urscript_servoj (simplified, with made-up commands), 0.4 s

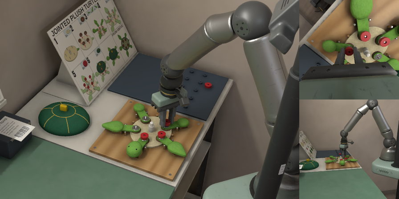R joints -34 23 -11 120 7 37 -172, 428 184 37, 0 0 -100, -18 98 0, 24. Torso joints 453. Base. Camera -707 787 1104, 72 -34 -61, -38 -92 6
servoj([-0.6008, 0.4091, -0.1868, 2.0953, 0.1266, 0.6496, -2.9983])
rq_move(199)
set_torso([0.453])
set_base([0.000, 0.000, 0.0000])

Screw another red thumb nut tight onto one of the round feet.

servoj([-0.6302, 0.4103, -0.2185, 2.0955, 0.1461, 0.6504, -2.4005])
rq_move(255)
